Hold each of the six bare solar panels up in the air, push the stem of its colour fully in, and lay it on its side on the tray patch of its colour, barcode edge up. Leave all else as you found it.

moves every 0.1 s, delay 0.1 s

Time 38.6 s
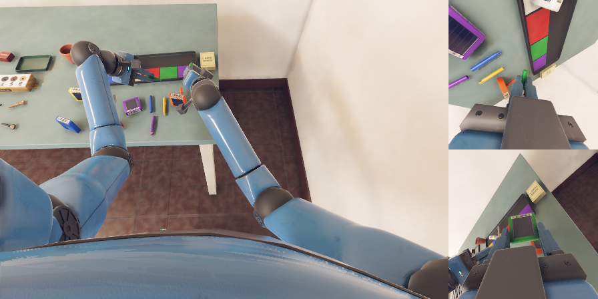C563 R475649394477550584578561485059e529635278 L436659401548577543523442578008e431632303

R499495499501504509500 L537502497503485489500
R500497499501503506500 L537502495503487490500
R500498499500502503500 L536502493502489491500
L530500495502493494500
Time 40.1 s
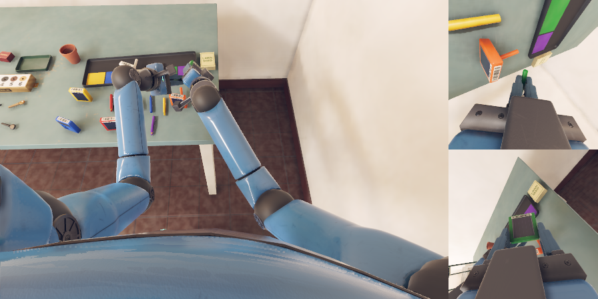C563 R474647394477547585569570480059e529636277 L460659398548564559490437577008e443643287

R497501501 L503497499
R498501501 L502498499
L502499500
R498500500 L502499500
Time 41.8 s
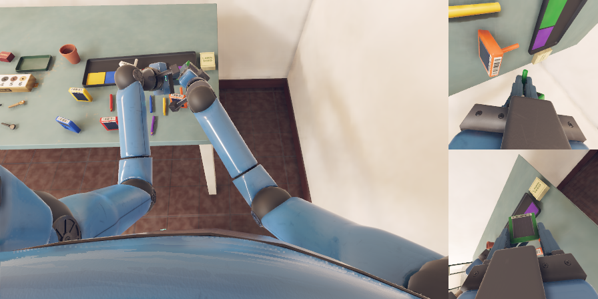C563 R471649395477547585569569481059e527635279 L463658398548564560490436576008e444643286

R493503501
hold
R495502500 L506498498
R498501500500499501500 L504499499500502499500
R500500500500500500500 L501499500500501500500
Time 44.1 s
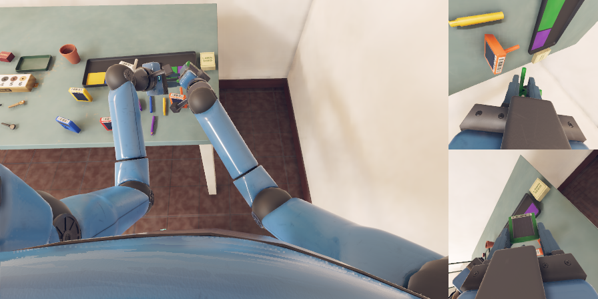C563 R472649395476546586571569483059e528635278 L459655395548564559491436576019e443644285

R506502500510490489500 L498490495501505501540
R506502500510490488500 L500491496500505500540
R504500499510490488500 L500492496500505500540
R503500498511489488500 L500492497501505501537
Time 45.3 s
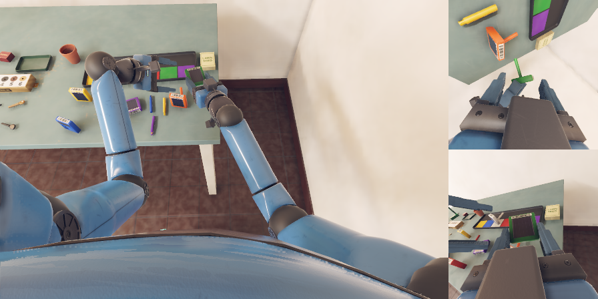C563 R476649391453524585588514545059e538642270 L458644387559565549510434575072e440642289

R501500491511489488500 L501495492500505500500
R501500490511489488500 L501496491500505501500
R502500490510490488500 L502497491501505501500
R502500489510490487500 L502498490501505500500
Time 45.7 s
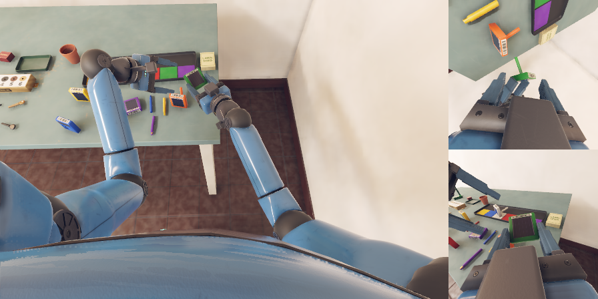C563 R477649387444520580580490559059e541644267 L458642384562565544517434573072e439641290

R501500488511489487500 L503498490500505500500
R502500488511489488500 L504499490500505501500
R502501488510489488500 L505499490500505501500
R503501487510489488500 L507500489500505500500
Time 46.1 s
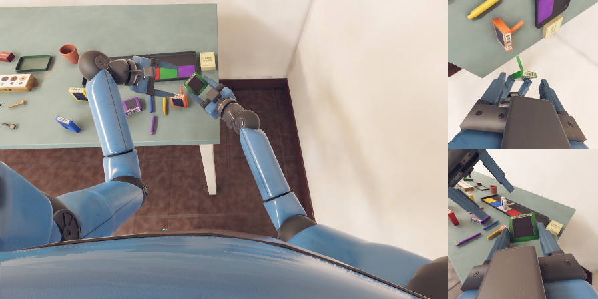C563 R478650382435519574566466567059e544645264 L460642380564565540523434571072e439642288

R503500487511490488500 L508501489501505500500
R504500487511490488500 L509502489501505501500
R505499487510490488500 L511503490500505501500
R504499488509490489500 L515506493500505500500
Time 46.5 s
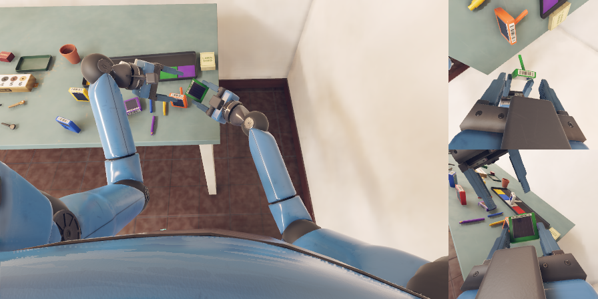C563 R479650376428521566546444569059e546646262 L464642375567565536529433569072e440643286

R504499489508492491500 L517509496500504500500
R503499494505495495500 L519513501
R501500497502498498500 L518516505500501500500
L513512505
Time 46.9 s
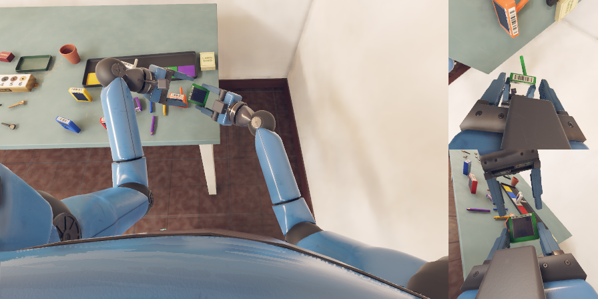C563 R481650372424523561533433567059e548647261 L471647374568566532532433567072e442644285

L507506503
hold
L500500500
L500499500500500500477
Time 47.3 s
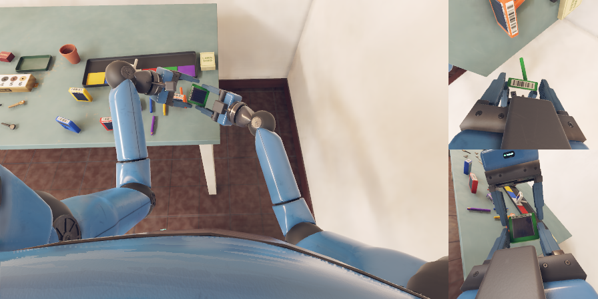C563 R481650372424523561533433567059e548647260 L474650376568566532532433567072e444644284

hold
L500500500
hold
hold
hold
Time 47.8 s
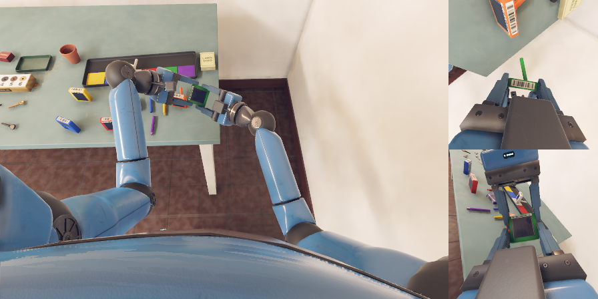C563 R481650372424523561533433567059e548647260 L474650376568566532532434567059e444644284

hold
hold
R500500500500500500510
hold
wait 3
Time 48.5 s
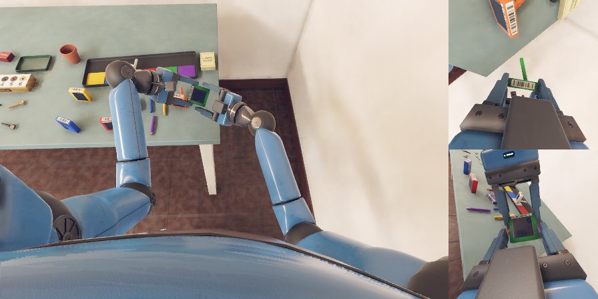C563 R481650372424523561533433567069e548647261 L474650376568566532532433567059e444644284

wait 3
R505498496
R510496491
R515494488499499499500 L499499503501500502500
R515493488498499498500 L497500509502501504500
R503496496496497497500 L493501521504503507500
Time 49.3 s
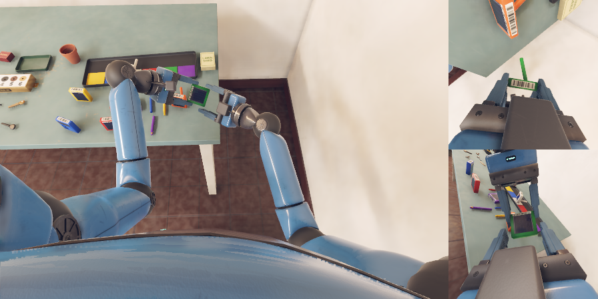C563 R485648369424524560532433567069e549648257 L474650376568566532533433567059e444644285

R488499507495495495500 L489503531505504511500
R478501516493494494500 L485504538507505515500
R475501519492494493500 L484505539508506516500
R476501517493494494500 L484506537508506516500
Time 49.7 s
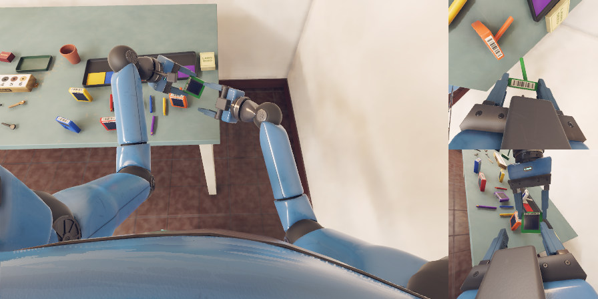C563 R483647370422532554524436573069e547645265 L470651387560572533545435561059e443639296

R479500514494495495500 L483506534508506517500
R486500509496497496500 L483505531508505517500
R493499504498498498500 L483506529508505517500
R497500501 L482506527508506517500
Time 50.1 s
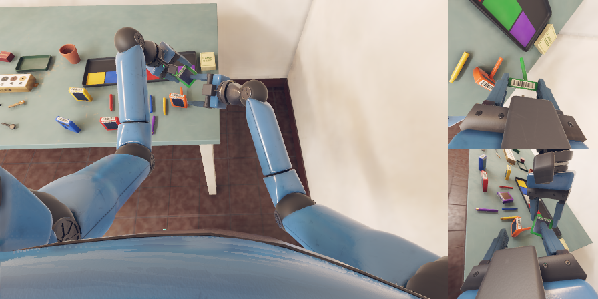C563 R472648377422544544512442581069e542639277 L462654404542582538568444547059e444632306

L482505527508506517500
L483504526509506516500
L483504525509506516500
L483504523508506517500
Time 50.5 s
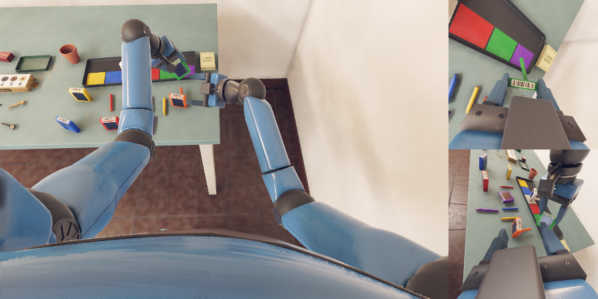C563 R471648378421545543511443581069e541639278 L454657417525586545584458533059e444626313

L484503521508506517500
L485504518508506516500
L485504516508506516500
L486505511508505516500
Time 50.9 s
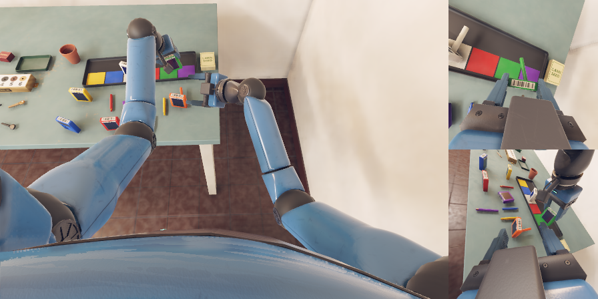C563 R471648378421545543511443581069e541639278 L448658425510585552594475522059e445623316

L488508507508505515500
L492514504506504512500
L495517502504503508500
L498516500
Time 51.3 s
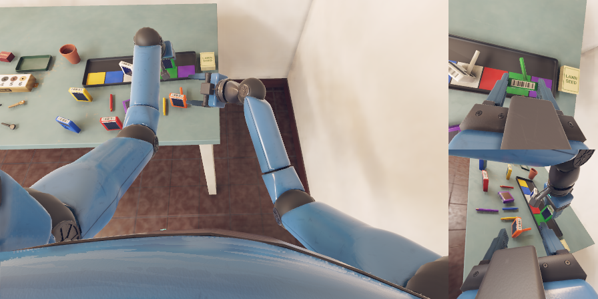C563 R471648378421545543511443581069e541639278 L442663430495578562599497512059e447625314

L500513500
L500506500
L500502499
hold
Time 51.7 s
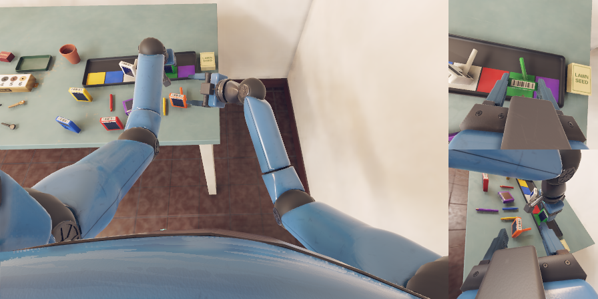C563 R471648378421545543511443581069e541639278 L441669430493577563599500511059e447626313

hold
hold
hold
hold
L500499500500500500511
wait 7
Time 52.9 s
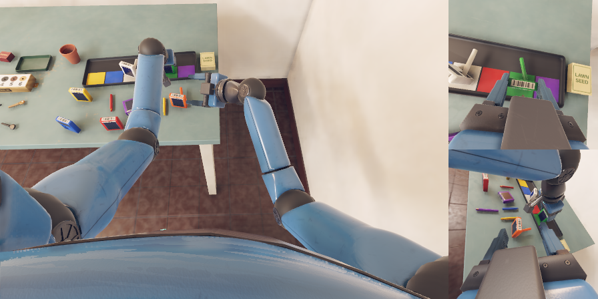C563 R471648378421545543511443581069e541639278 L441669430493577563599500511059e447626313

hold
hold
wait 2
R503499499501501499500 L500494499
R506500498501503498500 L500486497
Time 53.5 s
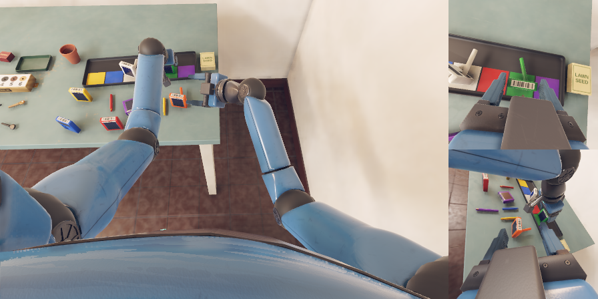C563 R472648378422545543512442581069e541639278 L441668430493577563599500511070e447626313

R509501497502506497500 L499478491
R512501495504508496500 L498476485501499500462
R515501494504510496500 L493487474502499500500
R515501494504510496500 L487501463502499501500
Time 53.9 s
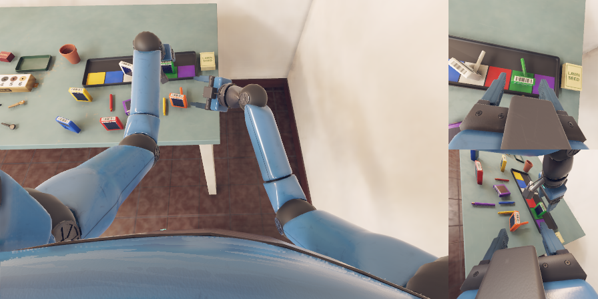C563 R476649376429547552516439577069e542641273 L440659425493576564599500511070e447629310

R512501495504509496500 L484512456502498501500
R510501497503507497500 L482517453503497500500
R506501498501504498500 L482518452503498500500
R502500499 L483517455502498501500
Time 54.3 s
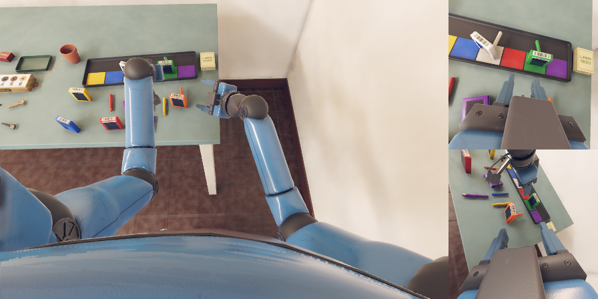C563 R482649374438547563522434572069e544644266 L434665406491574567599500514032e445641292

L488514466502498501500
L492510477
L496505488501499500500
hold
